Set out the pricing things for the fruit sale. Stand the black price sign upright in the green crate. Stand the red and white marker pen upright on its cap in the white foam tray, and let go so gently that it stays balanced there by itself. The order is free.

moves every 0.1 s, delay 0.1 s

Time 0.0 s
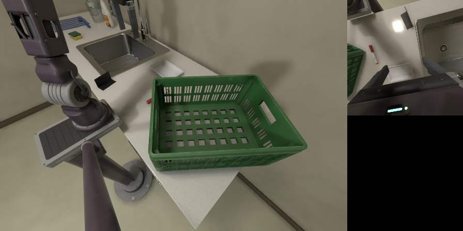C554 R449559408500600500433500574110e427485350

hold
R495501498500503500500
R487503494500507500500
R478506490500512500500
R474509488500516500500
R472510488500518500500
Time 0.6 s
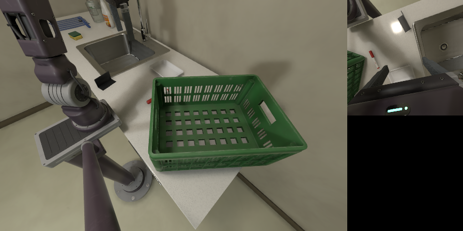C554 R444561405500600500441500581110e425484347

R474510488500519500500
R475510489500520500500
R477511490500521501500
R477512490500521501500
R478512490500520501500
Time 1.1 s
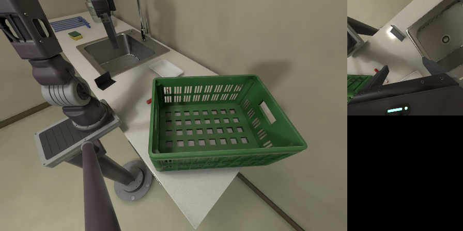C554 R432566400500600500471500596110e421482341

R479511491500520500500
R480512491500520500500
R480513491500520500500e501499496
R480514491500520501500e502499497
R480514492500520501500e502499498
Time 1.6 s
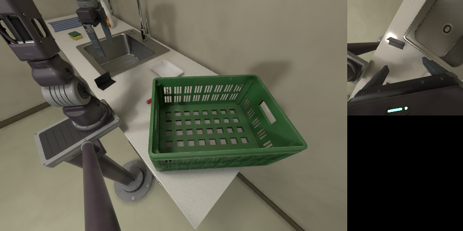C554 R422572396501600500503500600110e419481338

R479515491500521501500
R480517491500521500500
R480519490500520500500
R480521491500520500500e498501505
R481523491500519501500e500502508
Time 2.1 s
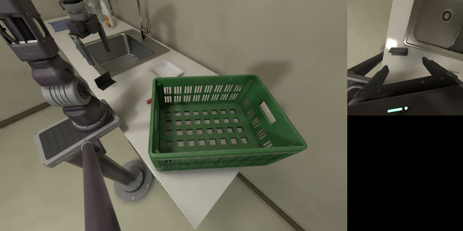C554 R412580391501600500536500593110e418481338

R482525492500516501500e499503511
R485527493500511501500e497504513
R489525495500506500500e498504514
R493522497500503500500
R497514499
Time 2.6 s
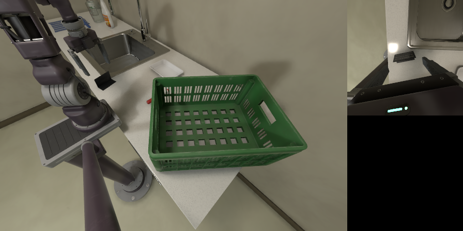C554 R405592388500600500554500584110e417483343

R499507500
hold
hold
R500502500
R498511502500501500500
R496523504
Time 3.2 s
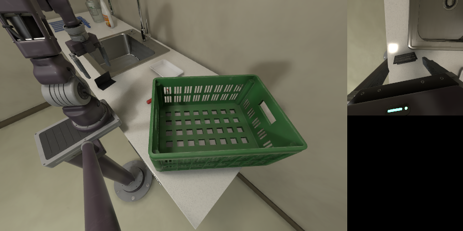C554 R405595388500600500555500584110e417484346

R496531504500501500500
R498533501500501500491
R499527500
R500520500
R500510500
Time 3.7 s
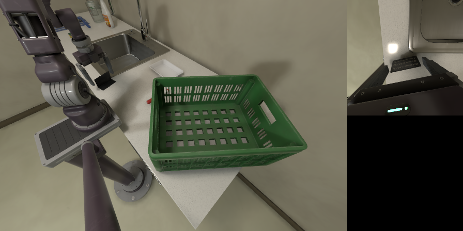C554 R403608389500600500556500583110e413489356

hold
hold
R500500501500500501484
hold
hold
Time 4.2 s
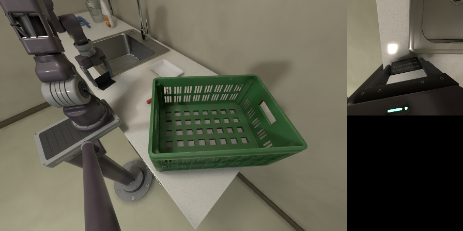C554 R403610389500600500556500583089e412490358

hold
R502488498
R505474496
R514460492
R522454487500499499500
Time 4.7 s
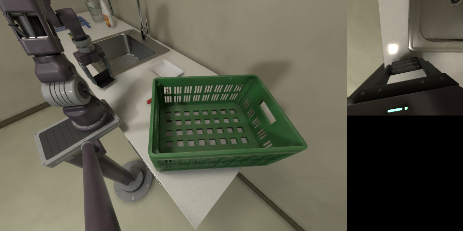C554 R405604388499600500556500583090e414488354

R530453482500498499500
R535455478499496499500
R540459475499494500500
R543463473499493500500
R546466472499492499500
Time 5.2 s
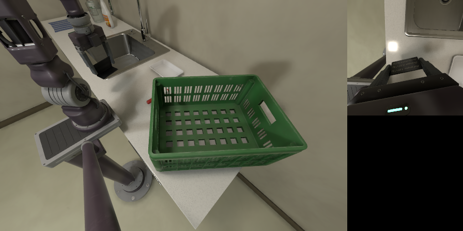C554 R420583379499600501551500586090e421480330

R547469471499491499500
R548471470499490499500
R549474470499490499500
R551476470499490499500
R552478468498489499500
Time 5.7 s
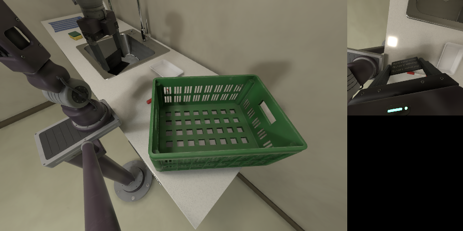C554 R442569366499600501538499593090e419479313

R552480468499489499500
R553482467499489498500
R554485467499489498500
R554487467498489499500
R554490467499489499500
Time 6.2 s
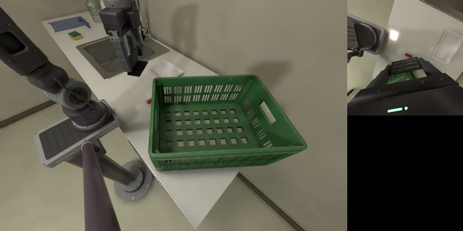C554 R467560351499600501520499598090e420479311

R555493466499490499500
R555496466499490499500
R554500466498491499500
R555504466499491499500
R554508466499492499500
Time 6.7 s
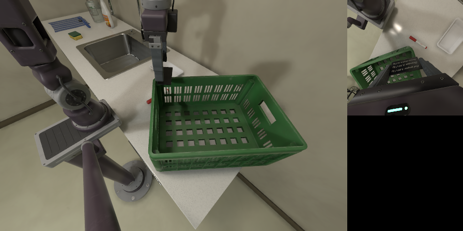C554 R492558336499600501504499600090e430480324

R554514467499492499500
R552520468499494498500
R550528470499496499500
R546534472
R540542476
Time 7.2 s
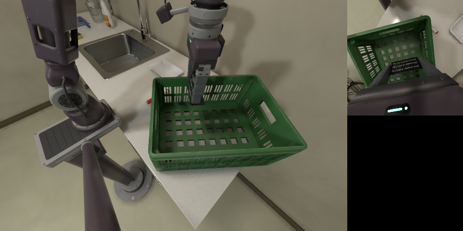C554 R516567321499600500494500600090e455487334

R534549479
R525554484
R518556489
R511554493500500499500
R506548496
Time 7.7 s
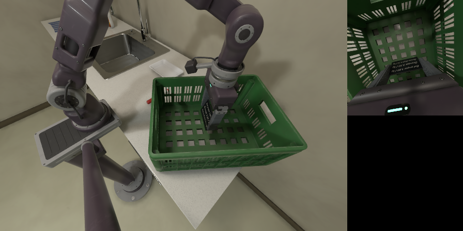C554 R529591313499600500494500600090e475500334

R502538498
R501529499
R500519500
R500513500
R500508500
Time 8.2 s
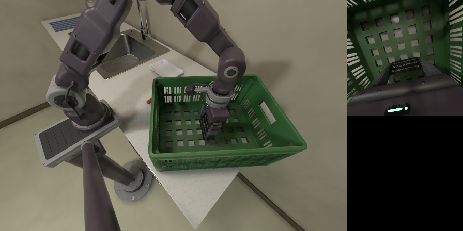C554 R530606313500600500494500600090e482507335

R500506499
hold
hold
hold
R500500500500500500500
hold
hold
hold
R500500500500500500520
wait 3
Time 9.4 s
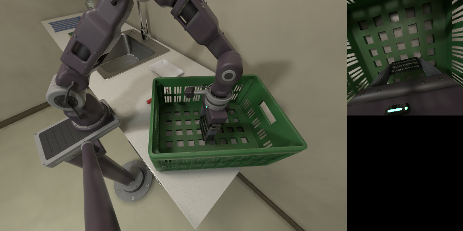C554 R530607312500600500494500600090e483507335

hold
hold
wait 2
R500487500
R500473500500500500460
R499456501500500500460
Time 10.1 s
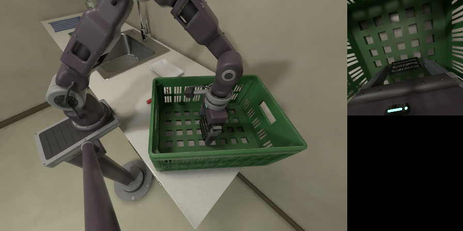C554 R530606312500600500494500600110e482507335

R497447503500500501460
R492442510
R487443516500498502500
R480447524500495504460
R475450529499492507476
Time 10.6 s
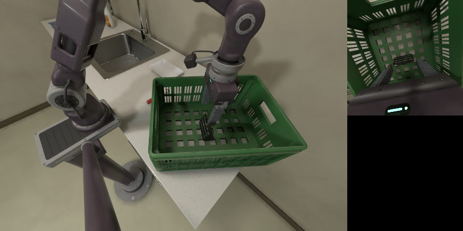C554 R527582316500600500493500600070e471497334

R471456535499490509500
R468461538499488510500
R464467541498487511500
R462473543498486511500
R460482546497486512500
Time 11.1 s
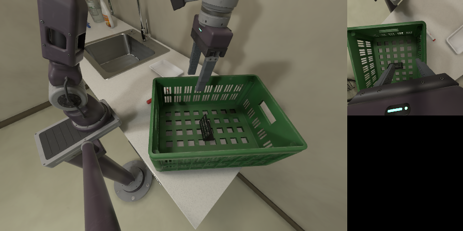C554 R514562331488599497477501597070e460491338

R459492548497485512500
R459505547496485512500
R460516545496485512500
R465530540495486511500
R470541534495486510500
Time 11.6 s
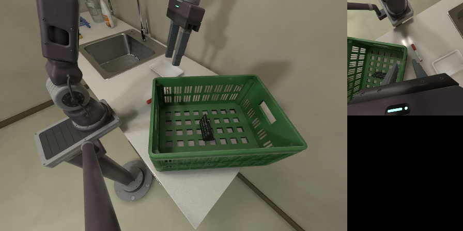C554 R495559353473595485455501589046e454490346

R477550525495487509500e505518532
R482555519495488509500
R488556513496490507500
R491556509496491505500
R495550505498494503500
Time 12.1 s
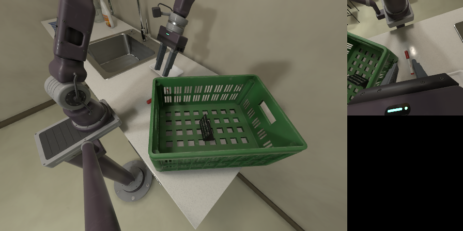C554 R485582364463588470437500578046e457500361

R497542503
R499532501
R500524501
R500513501
hold
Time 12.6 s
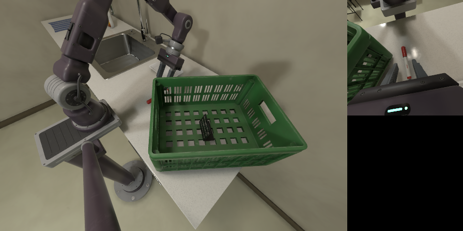C554 R483602366462586466433500574046e461508368

hold
hold
hold
R499509499
R498519498
R497524498
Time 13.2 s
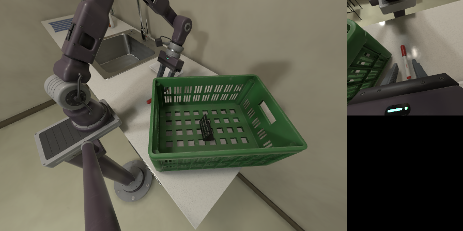C554 R483604366463587467433500574046e462509369

R497523498500500500484
R498518499
R499513499
R500507500
hold
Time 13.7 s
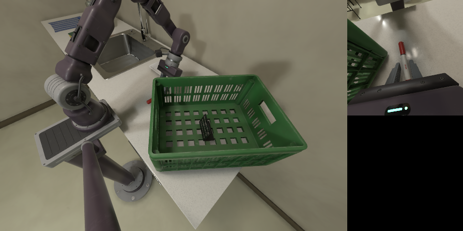C554 R482613365463586467433500574030e464514372

hold
R500500500500500500482
hold
hold
hold
